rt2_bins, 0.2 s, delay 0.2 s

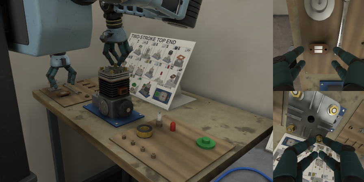R 426 72 196, 17 5 -99, -19 98 2, 13, tips 19 -13 131, 19 16 132, -19 7 131, -19 -9 131. L 359 360 63, 0 0 -100, 98 -21 0, 64, tips 18 40 131, 19 -40 131, -19 -40 131, -19 40 131. Base. Camera -278 -561 412, 74 57 -34, 61 -79 0

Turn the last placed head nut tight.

0 125 132 128 129 126 209 212 128 129 128 128 126 128 128 129 128 128 127 128 128 128 128 128 128 128 109 128 128 128 128 128 128 128 128 128 128 128 128 128 128 128
